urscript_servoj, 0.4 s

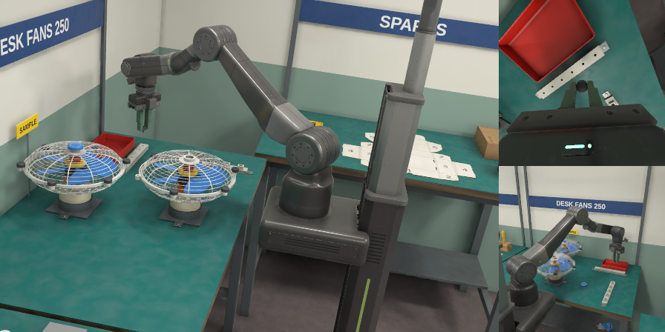R joints 26 66 40 0 73 6, 664 -376 116, 0 -1 -100, -53 -85 0, 21. Torso joints 491. Base. Camera 60 1593 865, 10 -92 -39, -98 -15 12
servoj([0.4624, 1.1559, 0.7028, -0.0052, 1.2738, 0.0987])
rq_move(206)
set_torso([0.491])
set_base([0.000, 0.000, 0.0000])

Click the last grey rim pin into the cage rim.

servoj([0.3475, 0.9673, 1.0226, -0.0010, 1.1480, -0.0262])
rq_move(254)
set_base([0.000, 0.000, -0.0001])
